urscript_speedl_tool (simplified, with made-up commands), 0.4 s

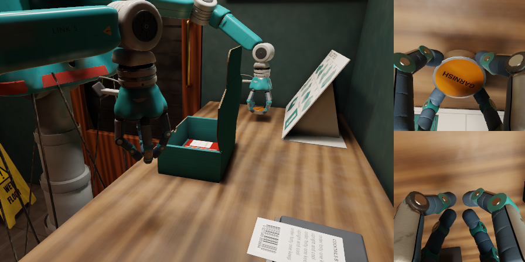R -88 210 441, 4 100 7, 95 -6 31, 15, tips 0 -14 123, 14 0 123, 0 14 123, -14 0 123. L 248 294 1034, 1 100 -1, -49 1 87, 49, tips 0 31 123, 31 0 123, 0 -32 123, -31 0 123. Base. Camera 340, 0 35 94, 100 -1 0

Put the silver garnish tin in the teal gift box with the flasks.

right: speedl(in_tool([0.000, 0.000, 0.000, 0.00, 0.00, 0.00]), a=5)
right: rq_move(225)
right: set_thumb([0.000, 0.000, 0.000])
right: set_index([0.000, 0.000, 0.000])
right: set_middle([0.000, 0.000, 0.000])
right: set_ring([0.000, 0.000, 0.000])
left: speedl(in_tool([0.000, -0.001, -0.031, 0.00, 0.00, 0.00]), a=5)
left: rq_move(186)
left: set_thumb([0.000, 0.000, 0.000])
left: set_index([0.000, 0.000, 0.000])
left: set_middle([0.000, 0.000, 0.000])
left: set_ring([0.000, 0.000, 0.000])
set_base([0.000, 0.000, 0.000])
